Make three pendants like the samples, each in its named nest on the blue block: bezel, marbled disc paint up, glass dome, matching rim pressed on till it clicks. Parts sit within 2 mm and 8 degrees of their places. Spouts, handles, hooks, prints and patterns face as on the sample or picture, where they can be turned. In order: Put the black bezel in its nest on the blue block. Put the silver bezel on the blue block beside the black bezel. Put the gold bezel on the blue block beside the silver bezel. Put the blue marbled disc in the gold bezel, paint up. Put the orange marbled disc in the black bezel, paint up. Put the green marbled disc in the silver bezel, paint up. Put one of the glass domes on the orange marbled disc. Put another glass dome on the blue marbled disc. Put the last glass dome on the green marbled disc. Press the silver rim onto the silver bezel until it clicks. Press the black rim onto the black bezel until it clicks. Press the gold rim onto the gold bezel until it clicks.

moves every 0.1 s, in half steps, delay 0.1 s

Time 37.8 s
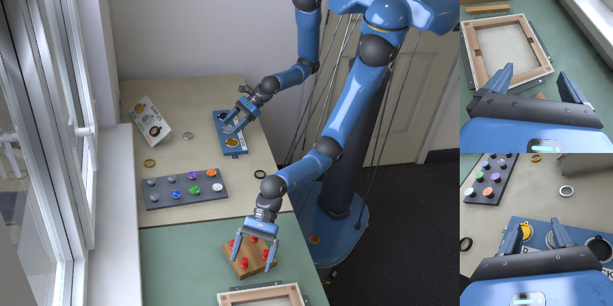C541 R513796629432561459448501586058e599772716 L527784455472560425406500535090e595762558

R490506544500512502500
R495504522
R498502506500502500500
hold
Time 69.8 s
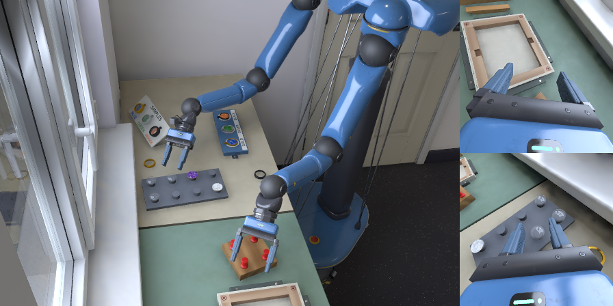C541 R462793564474553419405500530049e541760661 L527784455472560425406500535090e595762558

hold
R498500500500500500500
R500500498
R500508492
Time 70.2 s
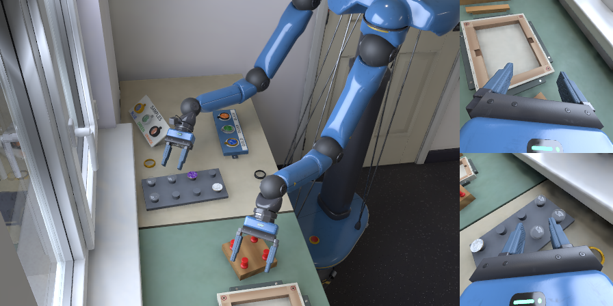C541 R462793564475553419405500530049e540760661 L527784455472561425406500535090e595762558

R501518486
R501524484
R501526486
R500524492
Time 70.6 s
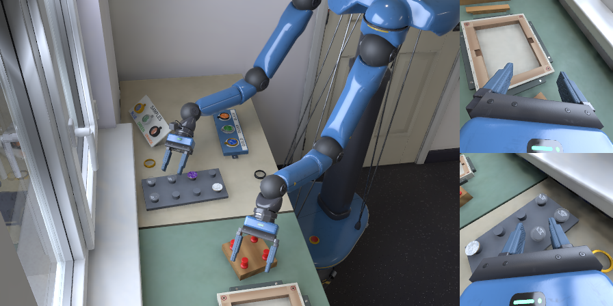C541 R462797561475553419404500530049e539758659 L527784455472560425406500535090e595762558

R500518498
R500510500
hold
hold
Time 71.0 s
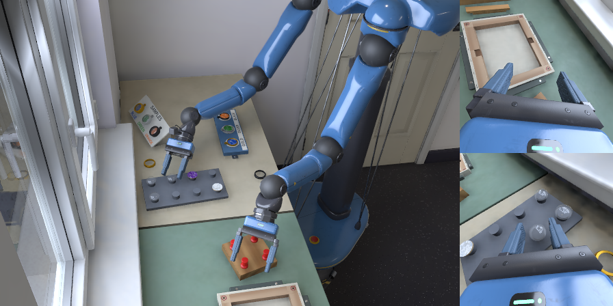C541 R462801561475553419405500530049e538757658 L527784455472560425406500535090e595762558

R500498500500500500483
hold
hold
hold
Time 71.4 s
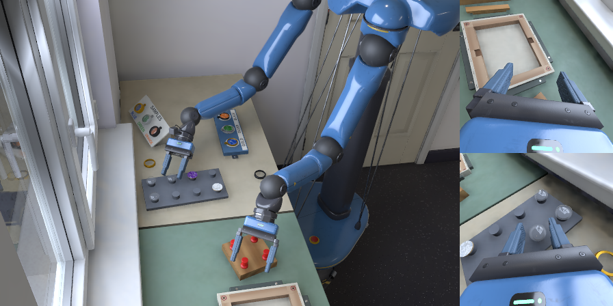C541 R462801561475553419404500530049e538757658 L527784455472560425406500535090e595762558

hold
hold
hold
R502500502500500500496
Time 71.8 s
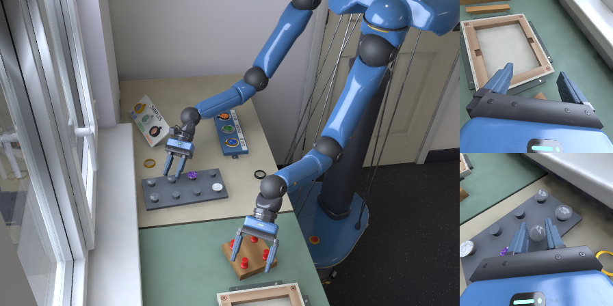C541 R462801561475553419405500530035e538757658 L527784455472560425406500535090e595762558

hold
R500500500
hold
R500496500
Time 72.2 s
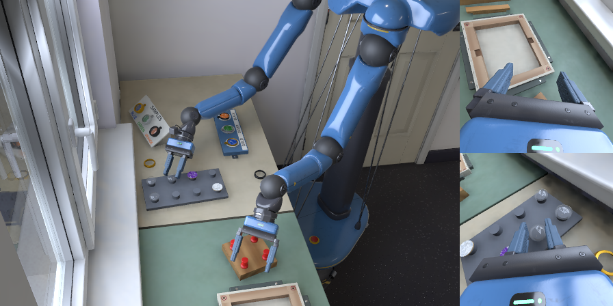C541 R462801561475553419405500530035e538757658 L527784455472560425406500535090e595762558

R500480500
R504464506
R517462533500498500500
R530468563500496500500
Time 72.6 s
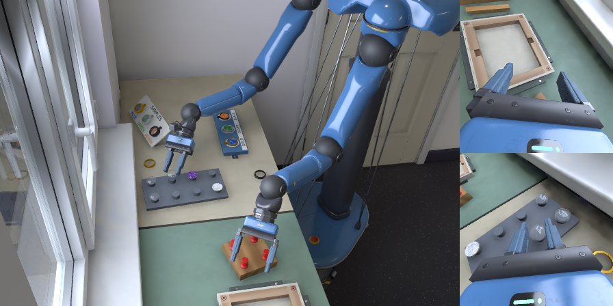C541 R463795562475553419404500529035e539758658 L527784454472561425406500535090e595762558

R539482585500494500500
R545496594498494500500
R547502594498494500500
R547504594500494500500
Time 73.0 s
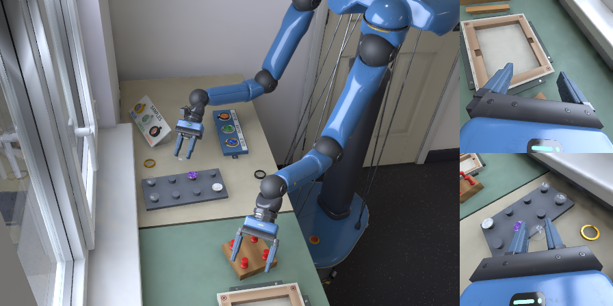C541 R472793581478553418403500526035e550768671 L527784455472560425406500535090e595762558

R547504594500494500500
R545504596500492500500
R545504596500492500500
R547504596500494500500
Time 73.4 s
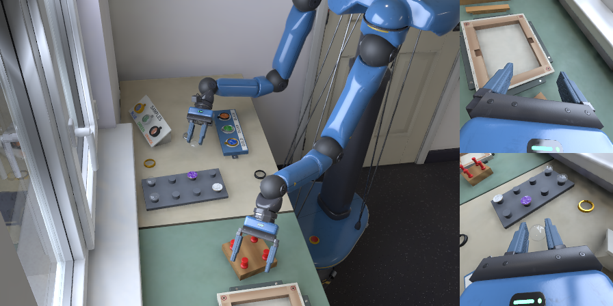C541 R482793602482553417402500521035e562774683 L527784455472560425406500535090e595762558

R547504594500494500500
R547504594500494498500
R547506594500494498500
R545506596500492500500
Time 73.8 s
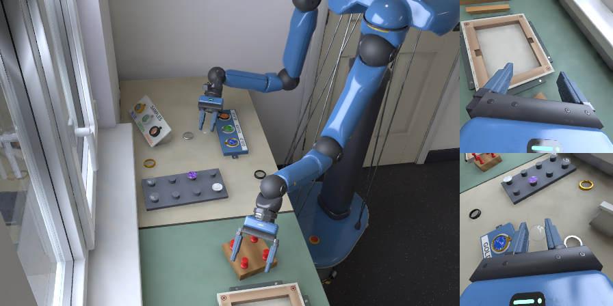C541 R492794623485553417402500517035e575776691 L527784455472560425406500535090e595762558

R545504596500492500500
R545504594500494500500
R545504594500494500500
R543504590500494500500
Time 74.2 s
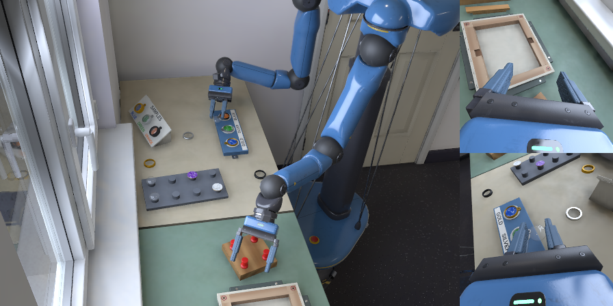C541 R502795644489553416401500513035e586776693 L527784455472560425406500535090e595762558

R535504569500494500500
R522502547
R511502524
hold
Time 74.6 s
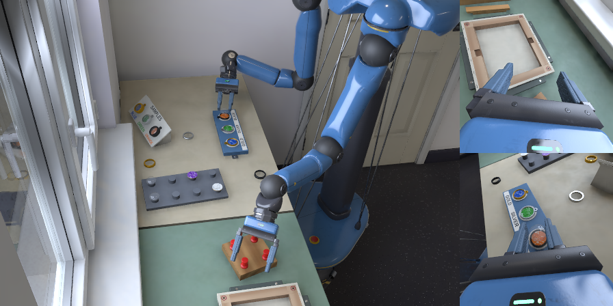C541 R508795658492553416400500510035e591776691 L527784455472560425406500535090e595762558

R500500500
hold
R500502500
R500514500
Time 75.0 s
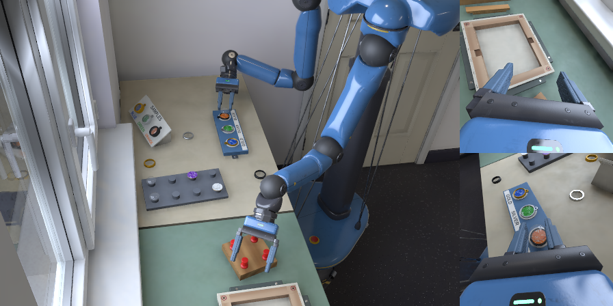C541 R509796658492553416400500509035e591776691 L527784455472560425406500535090e595762558

R500524500
R500524500
R500520500500500500510
R500512500
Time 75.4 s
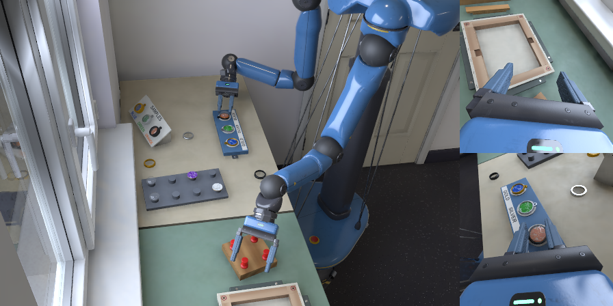C541 R509800658492553416400500509035e591776691 L527784455472560425406500535090e595762558

hold
hold
hold
hold
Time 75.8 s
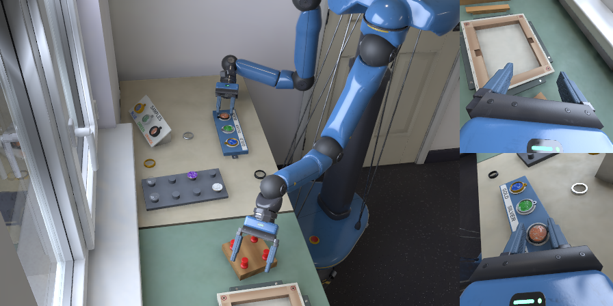C541 R509801658492553416400500509045e591776691 L527784455472560425406500535090e595762558

hold
hold
R500478500 L487500514500504500460
R496458504500502500500 L473502531498508500500
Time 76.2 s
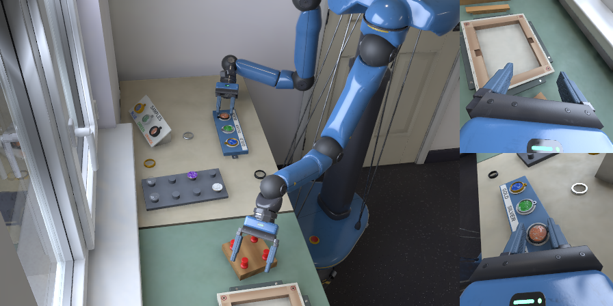C541 R509801658492553416400500509045e591776691 L527784455472560425406500535090e595762558

R471452517502512498500 L454504550498512502500
R445454530504526498500 L440506566498518502500
R431466537504534500500 L431508576498520500500
R426478543504536500500 L429508575498520502500
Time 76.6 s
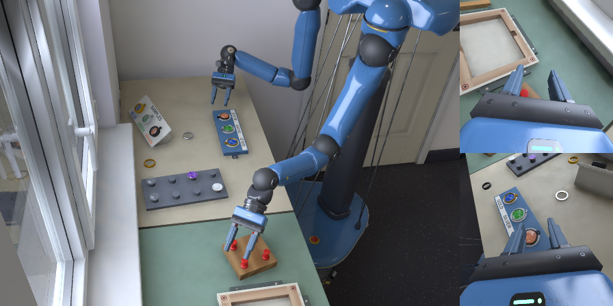C541 R500791662481555419403500523045e588776691 L516785467464559428411500545050e594764563

R424482545504536498500 L429508575498522502500
R424480545504536498500 L431508576498522502500
R424480545506538498500 L431506576498522502500
R428482543506536498500 L431508578498522502500
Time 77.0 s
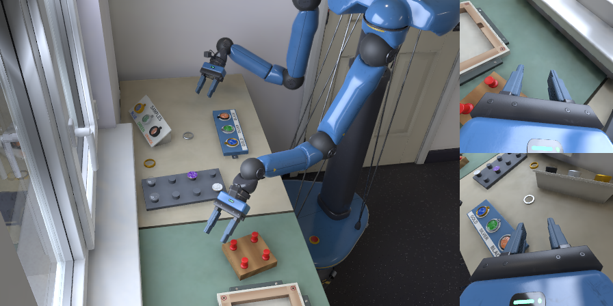C541 R483786672461558429413500549045e581777693 L500787484452557434419500559050e593766569

R445486534504528498500 L431508578500520502500
R463490523502518498500 L431508578500520502500
R482494511500510500500 L431508578498522502500
L431506578498522502500
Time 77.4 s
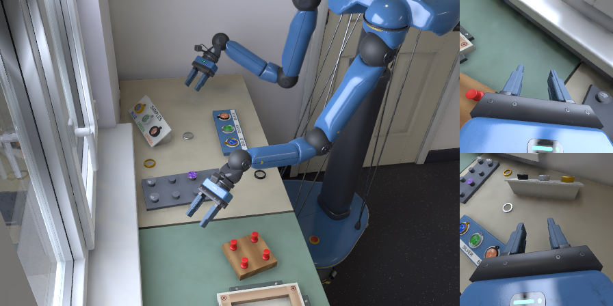C541 R472784679449560439423500564045e575776695 L484789502441556442430500571050e589765573

L431506578500522502500
L431508578500522502500
L433508578498520502500
L433506578498520502500
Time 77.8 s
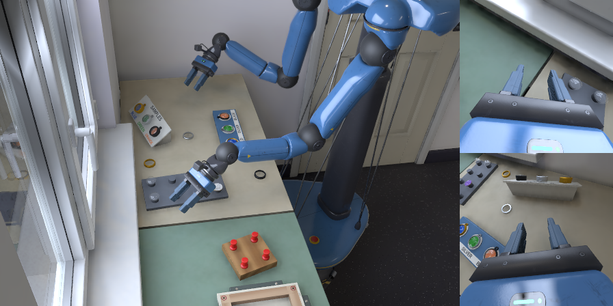C541 R472784679448560439424500565045e575776695 L469791519432555452442500582050e584764576

L433506576500522502500
L437506572500520502500
L452506556500516502500
L469504537500510502500
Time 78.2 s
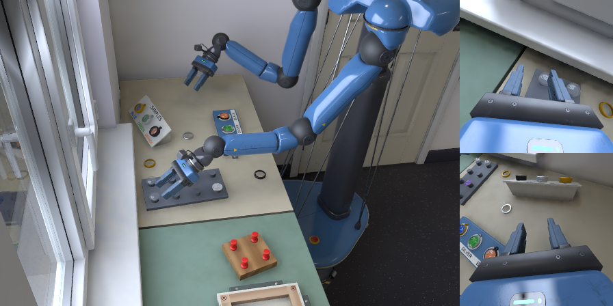C541 R472784679448560439424500565045e575776695 L455792535424553462455500589050e576760579

L485500517
L498498506500502500500
hold
L500500498
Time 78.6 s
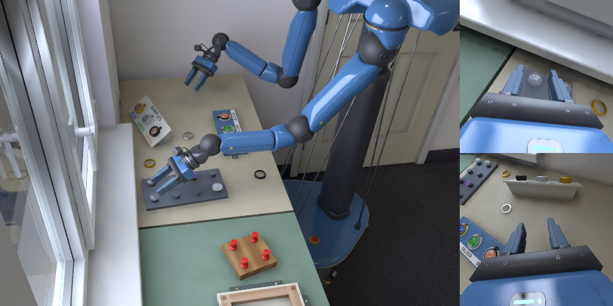C541 R472784679448560439424500564045e575776695 L452793539423553465458500591050e574758580

R500500500 L500500498
L500500498
L494508498
L486518497
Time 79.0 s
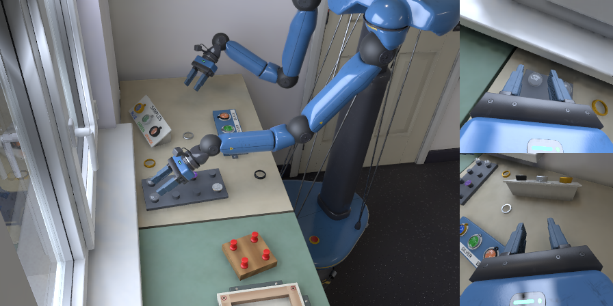C541 R472784679448560439424500564045e575776695 L451793539423553465458500591050e574758580

L484524497
L486528497
L492524498
L498520500
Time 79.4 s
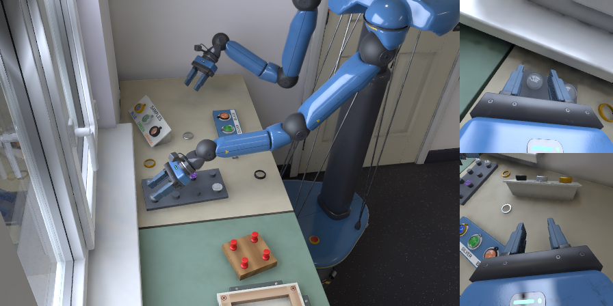C541 R472784679448560439424500564045e575776695 L448799538423553465458500591050e570755579

hold
hold
L500500500
L500502500500500500482
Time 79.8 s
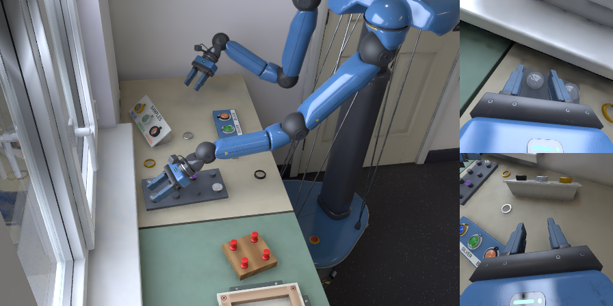C541 R472784679448560439424500564045e575776695 L448800538423553465458500591050e569754579

hold
hold
L502498500
hold
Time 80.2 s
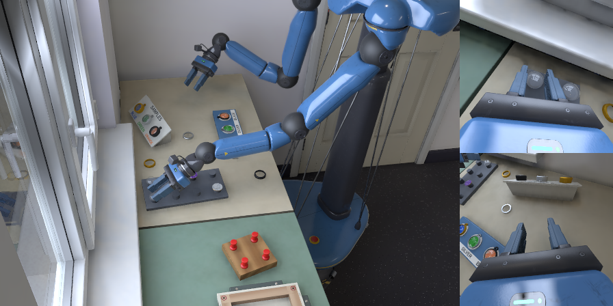C541 R472784679448560439424500564045e575776695 L448801538423553465458500591036e569754579

hold
L500500500500500500496
hold
L500498500
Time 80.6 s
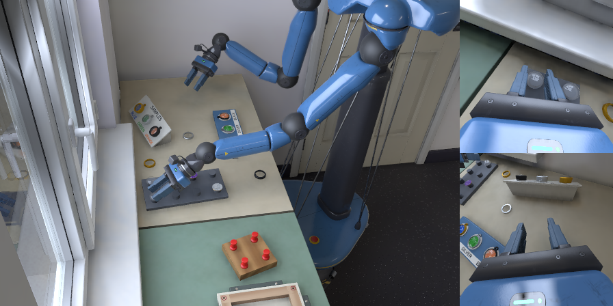C541 R472784679448560439424500564045e575776695 L448801538423553465458500591035e569754579

hold
hold
L500482500
L504464504
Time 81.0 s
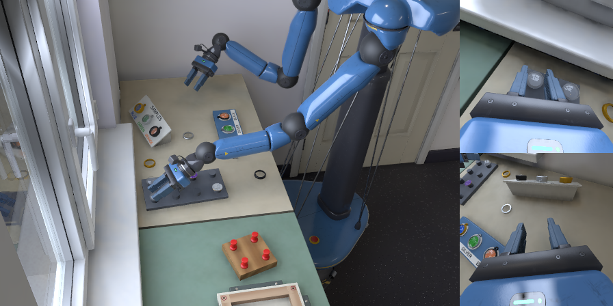C541 R472784679448560439424500564045e575776695 L448800538423553465458500591035e569754579

L521460525500502500500
L542466550500506500500
L558480568500508500500
L563496576500508500500
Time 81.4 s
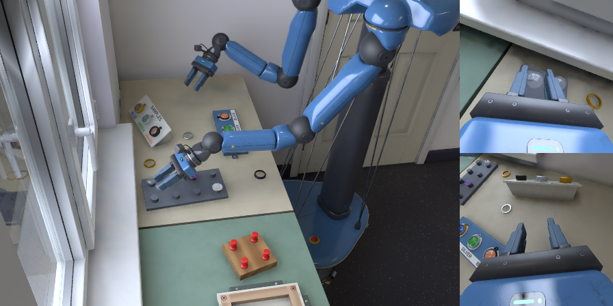C541 R472784679449560439424500564045e575776695 L454792545422553467461500592035e576760582

L565504578500510500500
L565504578500510500500
L565504578500508500500
L565504578500508500500
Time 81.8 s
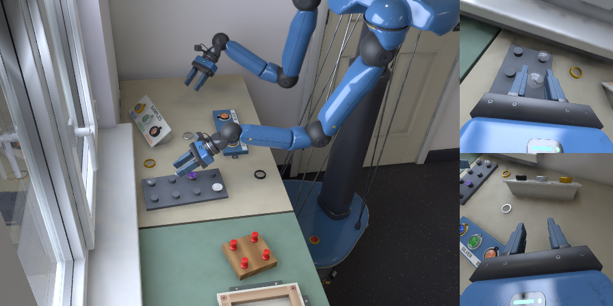C541 R472784679449560439424500564045e575776695 L469793563420553472467500594035e592770589

L565504578500510500500
L567506579500510500500
L567506579500510500500
L565504578500510500500
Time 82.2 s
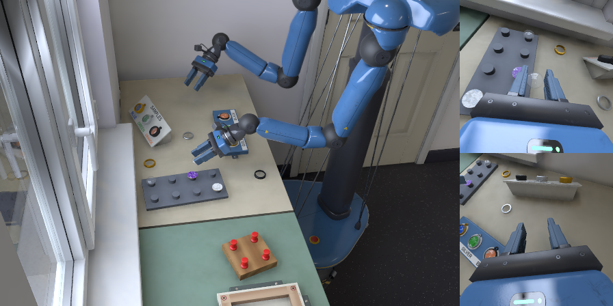C541 R472784679448560439424500564045e575776695 L484794580418553478474500597035e609775594

L565504578500508500500
L565504578500508500500
L565504578502510500500
L565504578502510500500
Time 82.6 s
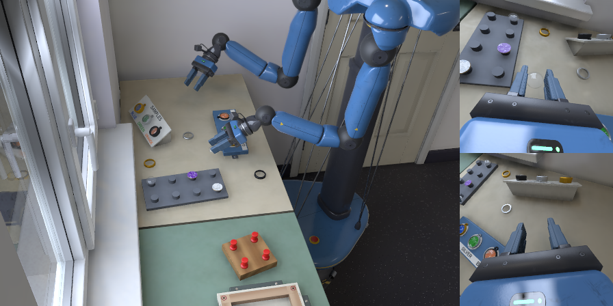C541 R472784679448560439424500564045e575776695 L498794597417553483480500598035e623776595

L563504578500510500500
L559506574500508500500
L548504558500506500500
L531502537500506500500
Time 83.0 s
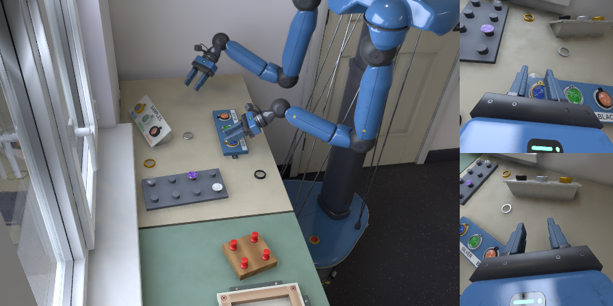C541 R472784679448560439424500564045e575776695 L512795614416553488486500599035e634776592

L515502519
hold
hold
hold
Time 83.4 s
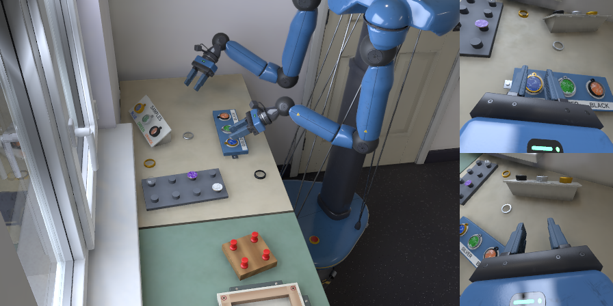C541 R472784679448560439424500564045e575776695 L515795617416553490489500599035e636776590

L498514500
L498528500
L500528500
L500520500500500500510
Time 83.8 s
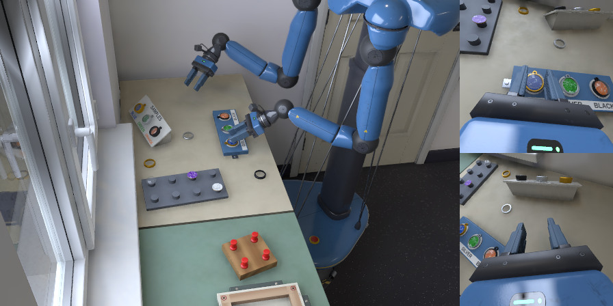C541 R472784679448560439424500564045e575776695 L515799617416553490488500599035e637776590

L500512500
hold
hold
hold
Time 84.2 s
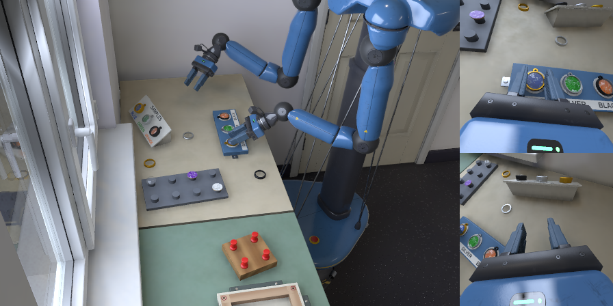C541 R472784679448560439424500564045e575776695 L515801617416553490488500599041e637776590

hold
hold
hold
L500482500
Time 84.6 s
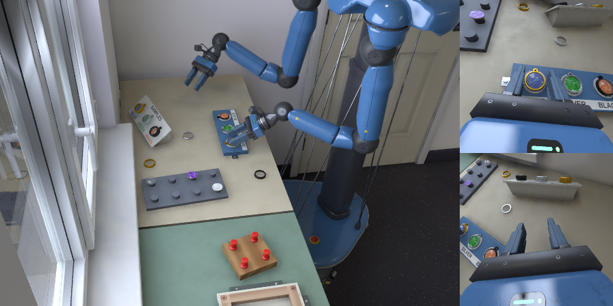C541 R472784679448560439424500564045e575776695 L515801617416553490488500599045e637776590

L496464496500500500504
L477460479500498500500
L453464460500496500500
L436478446500494500500
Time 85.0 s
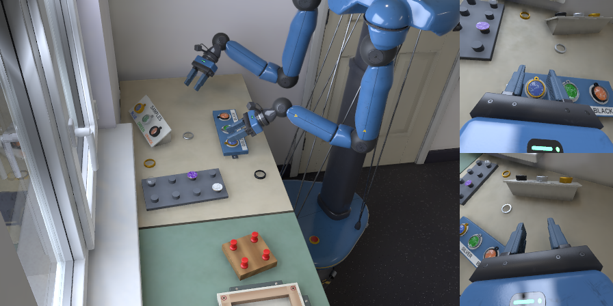C541 R472784679448560439424500564045e575776695 L511794614416553489488500599049e635776591

L428494437500492500500
L424498433500492500500
L424498433500494500500
L426498433500494500500
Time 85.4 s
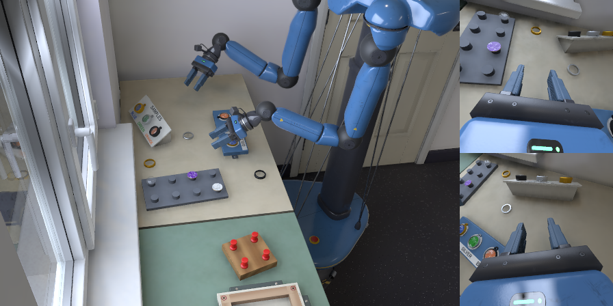C541 R472784679448560439424500565045e575776695 L495793600417553485482500598049e623776595

L428500435500492502500
L426500435500492502500
L426500435500494500500
L426498435500494500500
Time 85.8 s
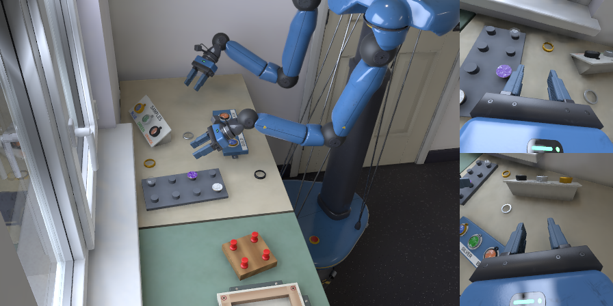C541 R472784679448560439424500565045e575776695 L478793585417553481477500597049e608774595

L426498435500492500500
L426500435500492500500
L426500435498494500500
L426498435498494500500
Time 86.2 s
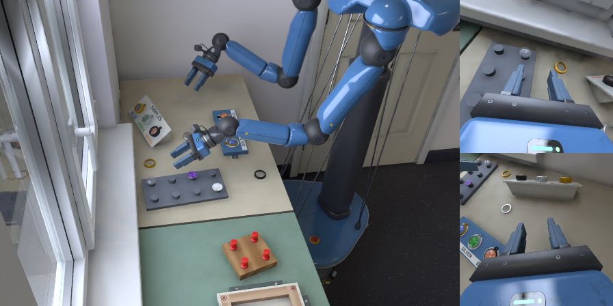C541 R472784679448560439424500565045e575776695 L461793571418553477472500596049e591769592

L432498439500494500500
L448500454500494500500
L465500471
L484498487
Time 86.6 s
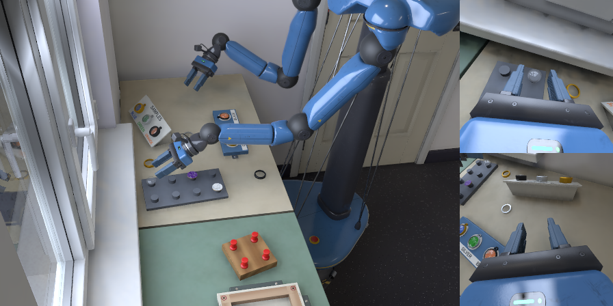C541 R472784679448560439424500565045e575776695 L448793558420553473468500595049e575760587

L496498498
hold
hold
hold
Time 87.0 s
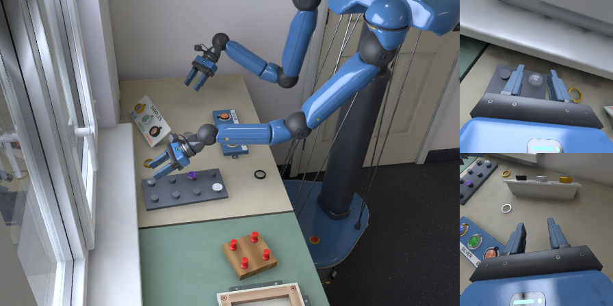C541 R472784679448560439424500564045e575776695 L447792557419553473468500595049e573758586

hold
L500500502
hold
hold
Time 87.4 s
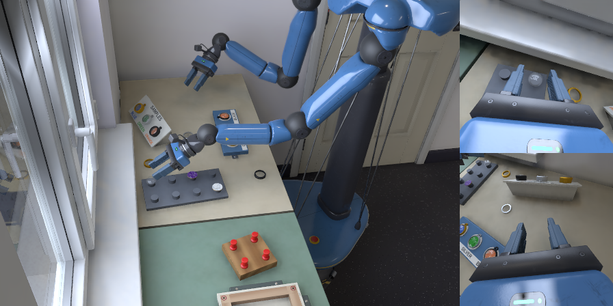C541 R472784679448560439424500564045e575776695 L446793558420553473468500595049e573758586

L500500502
hold
hold
L494508500
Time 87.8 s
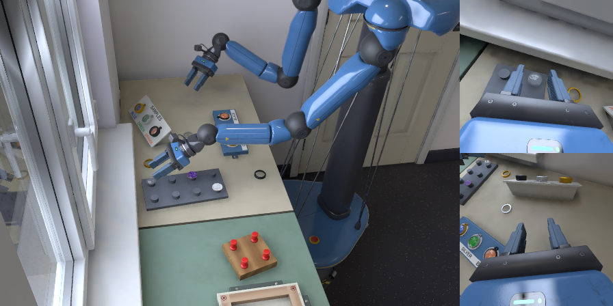C541 R472784679448560439424500564045e575776695 L446793558420553473468500595049e573758586

L486518497
L484522499
L486526499
L492524500
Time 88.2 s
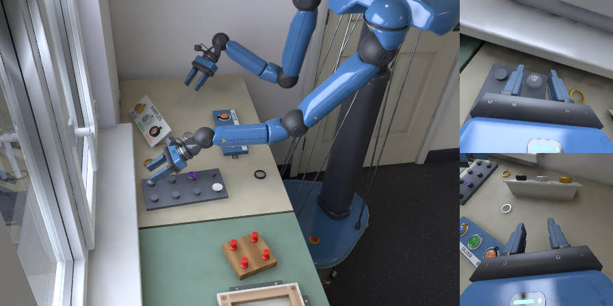C541 R472784679448560439424500564045e575776695 L444797558420553473468500595049e570756586

L498520500
hold
hold
L502500500
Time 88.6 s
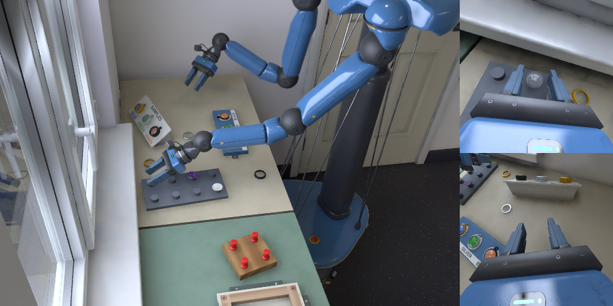C541 R472784679448560439424500564045e575776695 L443800558419553473468500595049e568754585

L502502500500500500483
L500500500
hold
hold
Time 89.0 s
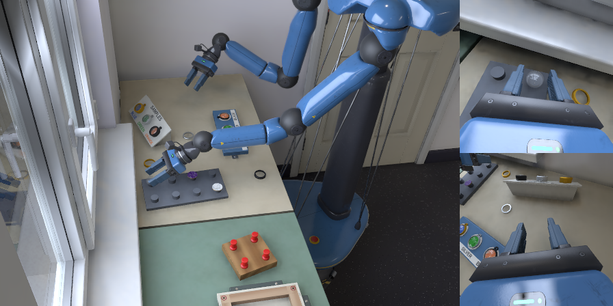C541 R472784679448560439424500564045e575776695 L443800558419553473468500595048e568754585

hold
hold
hold
L500498500500500500496
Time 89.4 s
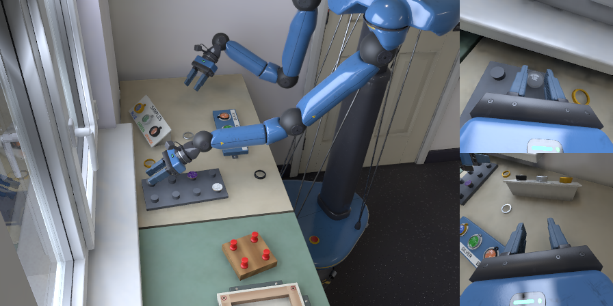C541 R472784679448560439424500564045e575776695 L443800558419553473468500595035e568754585

hold
hold
hold
hold
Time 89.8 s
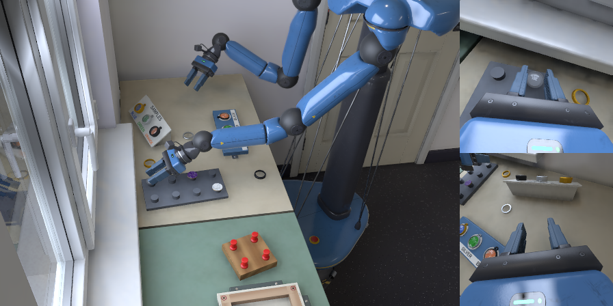C541 R472784679448560439424500564045e575776695 L443800558420553473468500595035e568754585

hold
hold
L500478498
L502454500
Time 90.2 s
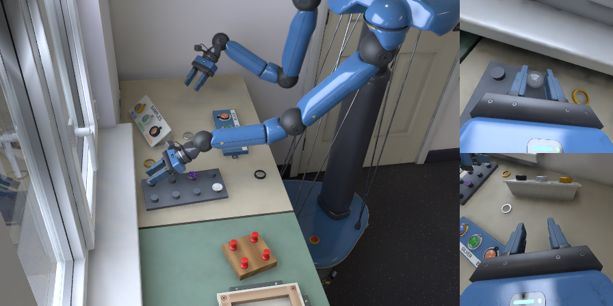C541 R472784679448560439424500564045e575776695 L443800558420553473468500595035e568754585

L512432510
L523422527
L542446550500502500500
L561482570
